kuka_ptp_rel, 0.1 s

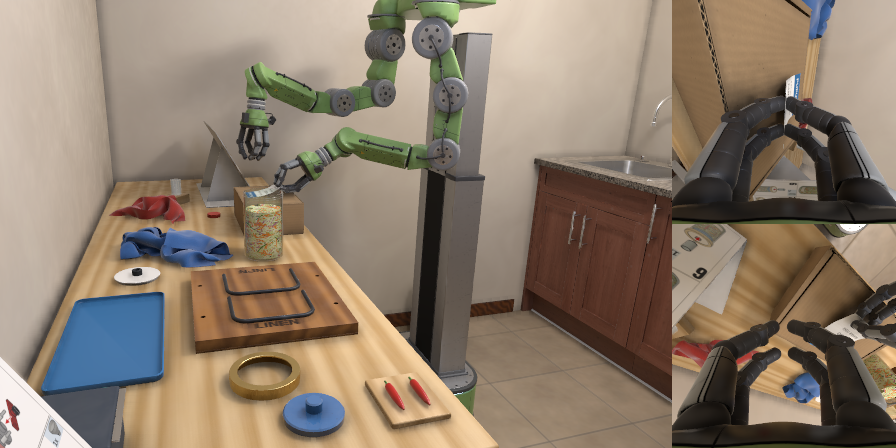R joints -15 8 59 45 51 -131 -65, 583 -50 198, 12 10 -99, -61 79 1, 8, tips 18 -12 147, 18 12 147, -18 12 147, -18 -12 146. L joints -30 -22 12 109 128 59 26, 514 81 125, 86 3 -52, 51 2 86, 0, tips 18 7 146, 18 -4 146, -18 -5 145, -18 6 145. Torso joints 840. Base. Camera 772 1654 460, -26 -92 -28, -96 27 2

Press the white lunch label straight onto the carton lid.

R: PTP_REL {A1 -1.49, A2 2.58, A3 -2.15, A4 -1.72, A5 -1.87, A6 1.61, A7 1.17}
R: GRIP(7.4)
L: PTP_REL {A1 -0.02, A2 -0.05, A3 0.00, A4 0.06, A5 -0.02, A6 0.01, A7 0.02}
